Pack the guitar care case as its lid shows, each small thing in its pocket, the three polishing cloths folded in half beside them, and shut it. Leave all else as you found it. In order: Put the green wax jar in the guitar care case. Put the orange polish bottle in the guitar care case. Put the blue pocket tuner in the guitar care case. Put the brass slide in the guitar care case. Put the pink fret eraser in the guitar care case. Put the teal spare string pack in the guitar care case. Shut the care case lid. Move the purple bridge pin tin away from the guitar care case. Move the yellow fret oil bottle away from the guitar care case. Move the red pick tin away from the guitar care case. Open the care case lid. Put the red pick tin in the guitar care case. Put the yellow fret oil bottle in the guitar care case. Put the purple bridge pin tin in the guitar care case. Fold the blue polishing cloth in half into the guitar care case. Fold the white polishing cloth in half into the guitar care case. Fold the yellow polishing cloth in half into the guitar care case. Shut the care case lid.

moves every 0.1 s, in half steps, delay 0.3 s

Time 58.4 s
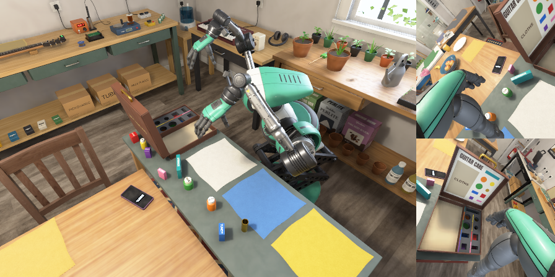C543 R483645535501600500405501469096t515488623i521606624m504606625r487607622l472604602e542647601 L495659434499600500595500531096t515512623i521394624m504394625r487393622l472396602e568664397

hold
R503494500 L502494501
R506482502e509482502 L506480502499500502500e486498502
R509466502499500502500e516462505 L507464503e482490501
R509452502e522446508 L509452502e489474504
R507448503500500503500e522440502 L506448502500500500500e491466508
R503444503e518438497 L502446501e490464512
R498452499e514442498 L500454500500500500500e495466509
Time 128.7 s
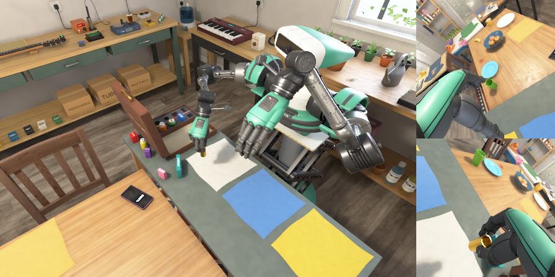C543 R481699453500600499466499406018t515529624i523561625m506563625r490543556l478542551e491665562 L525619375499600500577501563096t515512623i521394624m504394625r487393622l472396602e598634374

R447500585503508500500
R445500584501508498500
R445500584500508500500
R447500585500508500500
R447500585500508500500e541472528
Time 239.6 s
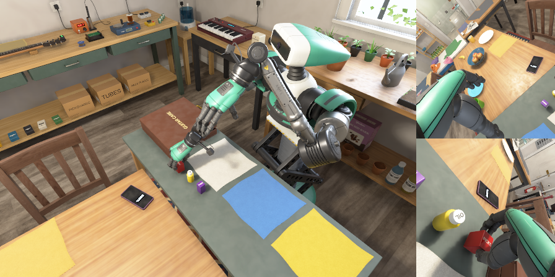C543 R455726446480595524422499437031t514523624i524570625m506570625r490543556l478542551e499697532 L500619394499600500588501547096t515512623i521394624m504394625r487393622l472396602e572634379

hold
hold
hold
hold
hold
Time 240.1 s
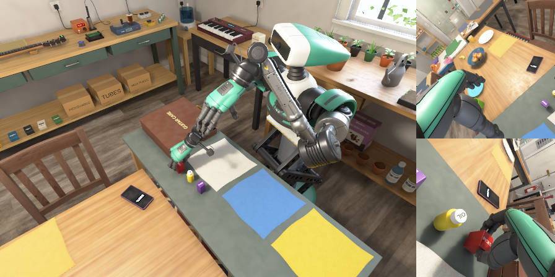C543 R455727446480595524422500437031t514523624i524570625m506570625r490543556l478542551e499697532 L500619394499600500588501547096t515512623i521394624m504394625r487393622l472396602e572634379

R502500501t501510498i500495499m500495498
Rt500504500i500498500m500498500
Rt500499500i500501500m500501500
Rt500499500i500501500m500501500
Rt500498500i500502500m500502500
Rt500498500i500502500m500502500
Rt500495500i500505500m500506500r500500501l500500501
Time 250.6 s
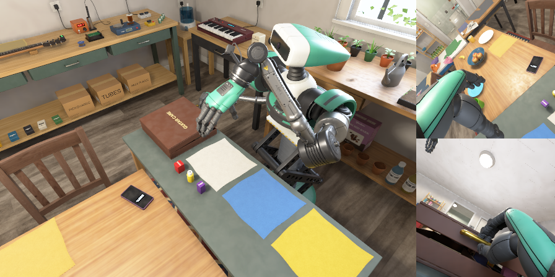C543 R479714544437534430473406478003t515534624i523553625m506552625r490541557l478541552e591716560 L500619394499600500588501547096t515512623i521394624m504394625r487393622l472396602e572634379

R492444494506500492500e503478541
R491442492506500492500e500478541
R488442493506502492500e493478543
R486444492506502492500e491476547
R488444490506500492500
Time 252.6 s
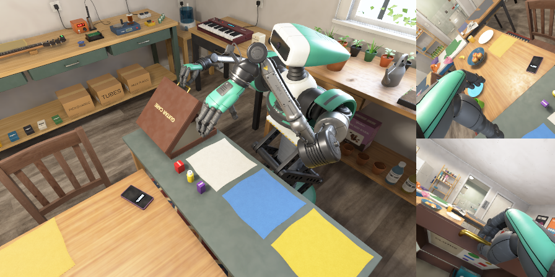C543 R458666527454569444446428456002t515535624i524553625m506551625r490543556l478541551e559676607 L500619394499600500588501547096t515512623i521394624m504394625r487393622l472396602e572634379

R467458474506502492500
R466462472506500492500
R466462472505500494500i498495498
R464460471507502495500
R464462471508502493500
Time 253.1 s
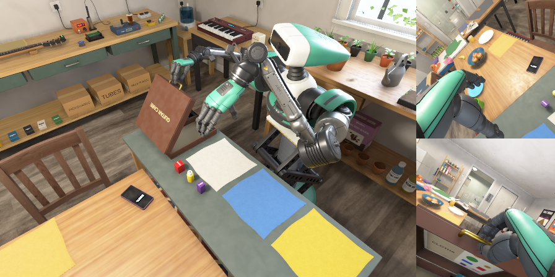C543 R449658520460576448441436452002t515535624i524553625m506551625r490543556l478541551e541667607 L500619394499600500588501547096t515512623i521394624m504394625r487393622l472396602e572634379

R463464470506502492500
R463466470505500494500
R463466470505500494500
R463468470505502494500
R461470469505502494500
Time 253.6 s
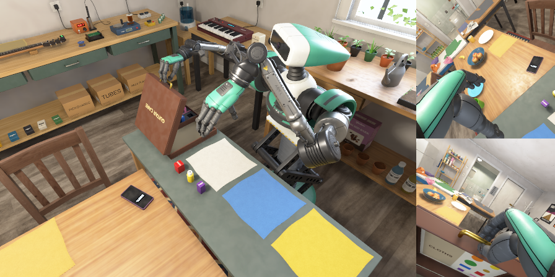C543 R438652512466582454436444448002t515535624i523553625m506551625r490543556l478541551e524656602 L500619394499600500588501547096t515512623i521394624m504394625r487393622l472396602e572634379

R461472469505500494500
R459472467507500495500t500514495m499490494
R459474467507502495500
R461476466505502494500
R461478466505500494500e459474452
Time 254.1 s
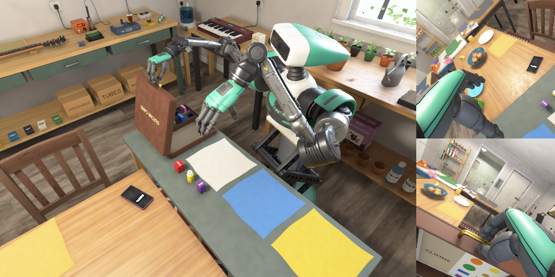C543 R429648504473587458432452444002t515535624i523553625m506551625r490543556l478541551e514647594 L500619394499600500588501547096t515512623i521394624m504394625r487393622l472396602e572634379

R459480467505500494500
R459482467505502494500
R461484466507502495500
R462488464505500494500
R462492464506500492500e474472436
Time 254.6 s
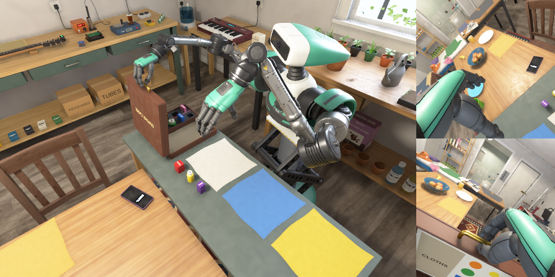C543 R416646494480592465428462441002t515535624i523553625m506551625r490543556l478541551e500638579 L500619394499600500588501547096t515512623i521394624m504394625r487393622l472396602e572634379

R467492468507500495500e478476438
R473492473505500497500e483482445
R482492481503500497500e487492459
R490490487501500498500e494492472
hold
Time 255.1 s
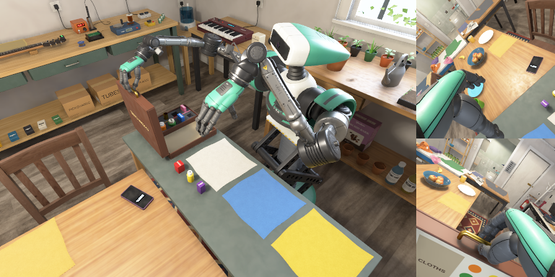C543 R406647486486594470426470440002t514535624i523553625m506550625r490543556l478541551e494632565 L500619394499600500588501547096t515512623i521394624m504394625r487393622l472396602e572634379

hold
R506486499
hold
hold
R503490497t502515495i499496499m499490493
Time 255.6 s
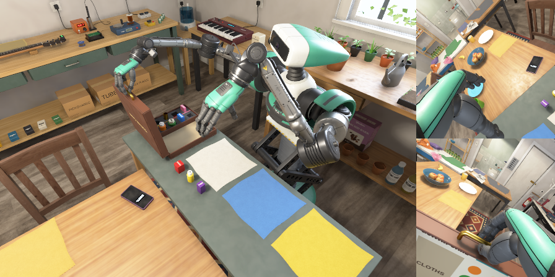C543 R402648483489595472425473439002t514535624i523553625m506550625r490543556l478541551e492631558 L500619394499600500588501547096t515512623i521394624m504394625r487393622l472396602e572634379

R500494497
R500494497
R500492497
hold
hold
hold
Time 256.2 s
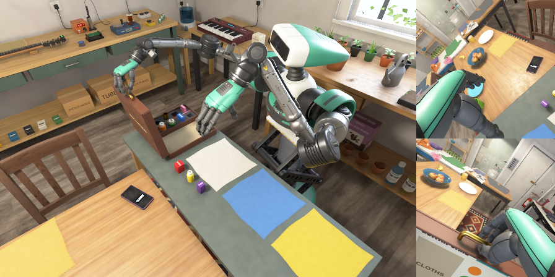C543 R402648482489595472426473439002t514534624i523553625m502550625r490543556l478541551e492631557 L500619394499600500588501547096t515512623i521394624m504394625r487393622l472396602e572634379

R503498500t501508498i500498499m502494496
Rt500499500i500499500m500501500
Ri500501500
Rt500498500i500502500m499502500
Rt500499500i500503500m499502500
Rt501498500i500504500m499503500r500500501
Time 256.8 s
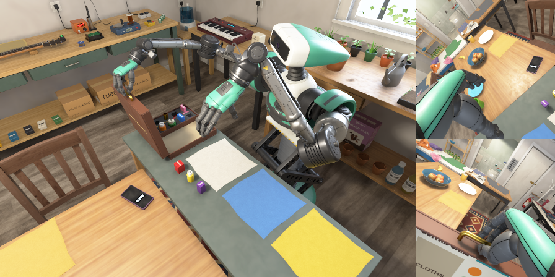C543 R401648482488595471426472439004t513533624i523553625m502551625r490543556l478541551e492631557 L500619394499600500588501547096t515512623i521394624m504394625r487393622l472396602e572634379

Rt501493500i500511500m500513500r500499502l501498503
Rt501494500m503512500r500498506l500498505
Rt501497500r500499504l500499504
R502500501t501501500m504503500r500499506l500500502
Rr500499505l500501503
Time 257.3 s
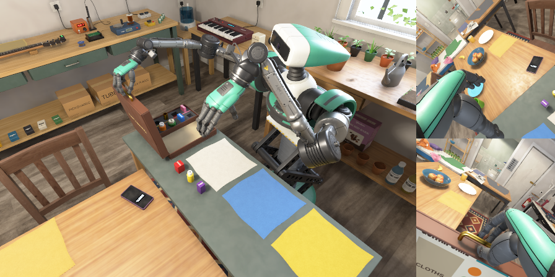C543 R402648482488595471426472439014t514529624i523559625m501557625r490543557l478541551e492631557 L500619394499600500588501547096t515512623i521394624m504394625r487393622l472396602e572634379

Rm502501500
Rl500500503
Rr500500501
hold
R502494501
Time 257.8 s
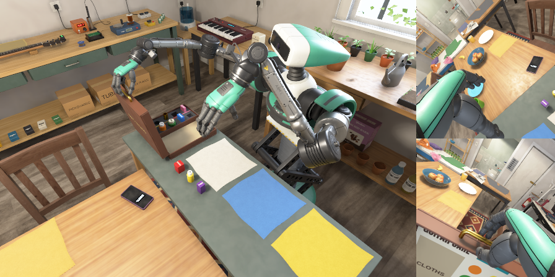C543 R402648482488595472426473439024t515527624i523566625m506566625r490540565l478540558e492631557 L500619394499600500588501547096t515512623i521394624m504394625r487393622l472396602e572634379

R502486504l501500501
R505474509
R512462514502500501500l501499501
R524460522504502501500t500494500i501507500m500506500
R539468528506502499500t500488500i501512500m500512500
R552482534507502501500t500487500i500513500m500513500
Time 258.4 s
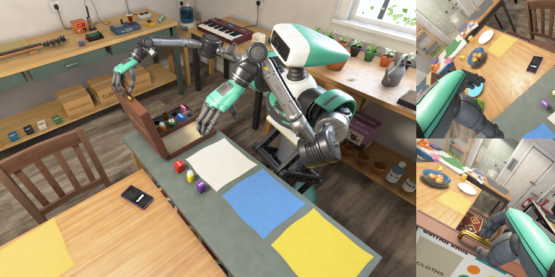C543 R402645484488595472426473439024t515527624i523566625m506566625r490540566l479540559e493630558 L500619394499600500588501547096t515512623i521394624m504394625r487393622l472396602e572634379

R562494537510502500500i500508500
R567500538513502500500
R568500537513502500500
R568502537511502499500
R570502538511502499500
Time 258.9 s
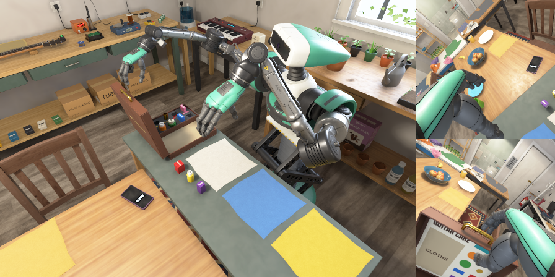C543 R415639492487597479425476439051t515514624i524580625m506580625r490540566l479539560e499628572 L500619394499600500588501547096t515512623i521394624m504394625r487393622l472396602e572634379

R559502532510502500500
R541500523
R521502512504500498500
R507500503
hold
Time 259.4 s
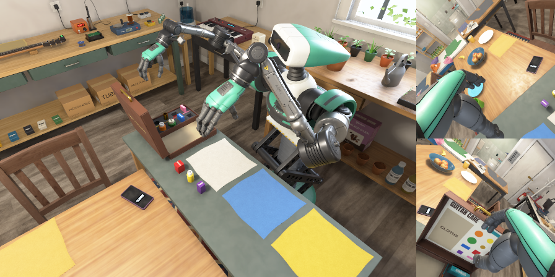C543 R432640502485598488423481438052t515513624i524580625m506581625r490540566l479539560e507631583 L501619394499600500588501547096t515512623i521394624m504394625r487393622l472396602e572634379

hold
hold
R500500503
R499502504500502500500
R497506510500504500500
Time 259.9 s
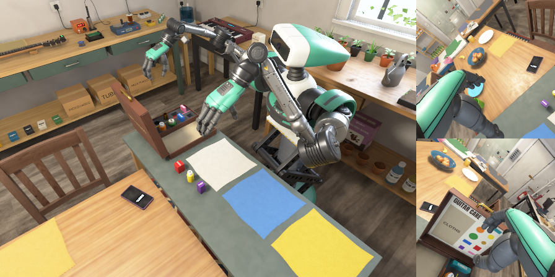C543 R433640503486598489423483438052t515513624i524580625m506581625r490540566l479539560e507631584 L500619394499600500588501547096t515512623i521394624m504394625r487393622l472396602e572634379

R496510517501506498500
R493516525501508498500
R491520531501510498500e510510516
R490526538500512497500e515510520
R492532542500514497500e519506521
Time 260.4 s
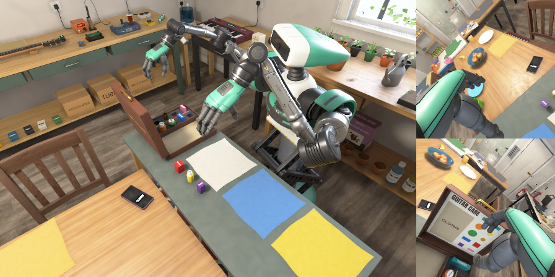C543 R432643506487599490421484441052t515513624i524580625m506581625r490540566l479539560e508633585 L500619394499600500588501547096t515512623i521394624m504394625r487393622l472396602e572634379

R491542547498516496500e520516523
R492546548498516493500e521518525
R494554546496516492500e520522523
R498562544496516492500e520530523
R500570538495514491500e518536522
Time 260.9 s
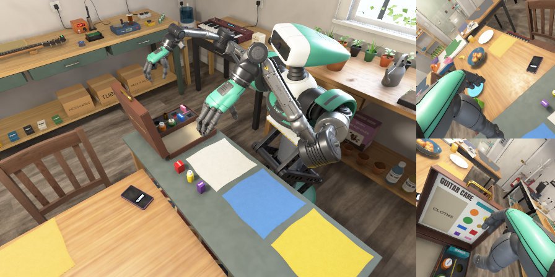C543 R430652518489599491413486453052t515513624i524580625m506581625r490540566l479539560e513636591 L500619394499600500588501547096t515512623i521394624m504394625r487393622l472396602e572634379

R505576529492512488500e518538519
R509582518492512488500e513544516
R516586503490510487500e508550512
R520590488488506486500e507550508
R524590476488502486500e506542505
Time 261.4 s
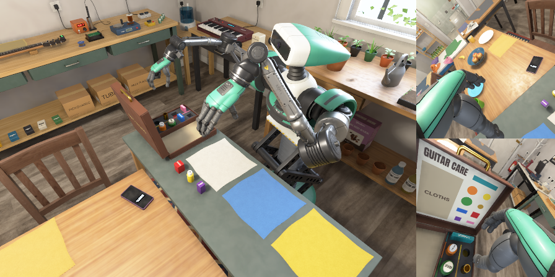C543 R430670527496599486407491464052t515513624i524580625m506581625r490540566l479539560e517644596 L500619394499600500588501547096t515512623i521394624m504394625r487393622l472396602e572634379

R530588463490500484500e502522501
R534582448491498485500
R535576434494496485500
R535564421497492488500
R536550411502490491500
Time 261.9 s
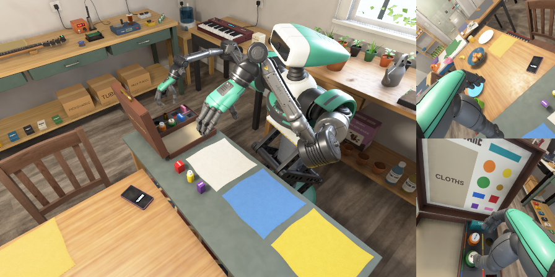C543 R438694520509597477405501468052t515513624i524580625m506581625r490540566l479539560e518655598 L500619394499600500588501547096t515512623i521394624m504394625r487393622l472396602e572634379

R535534402507486495500
R534520397508484499500
R535506392510482503500
R537494394512482507500
R537484399514482511500
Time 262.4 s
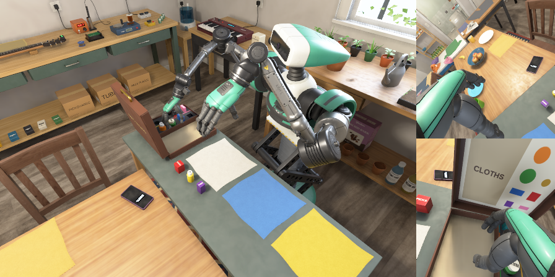C543 R449709495520596481410511458052t515513624i524580625m506581625r490540566l479539560e506631582 L500619394499600500588501547096t515512623i521394624m504394625r487393622l472396602e572634379

R538478408513482516500e476470424
R536474416512484517500
R533472427510486516500
R532474438510488516500
R527474447510490516500
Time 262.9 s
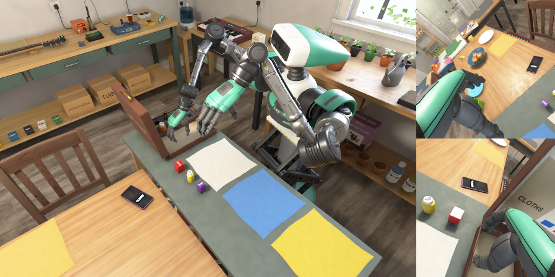C543 R458705470511599496417507445052t515513624i524580625m506581625r490540566l479539560e498619559 L500619394499600500588501547096t515512623i521394624m504394625r487393622l472396602e572634379

R523476459509492515500
R518480468507494513500e497498475
R513484477505496509500
R507492488503498505500
R504494495
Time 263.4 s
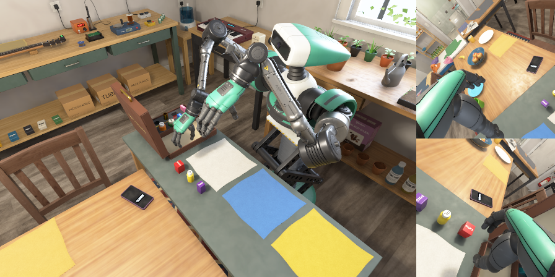C543 R464699458499600505421502439052t515513624i524580625m506581625r490540566l479539560e499612547 L501619394499600500588501547096t515512623i521394624m504394625r487393622l472396602e572634379

hold
hold
hold
R500500500
Re492512507
R497502497
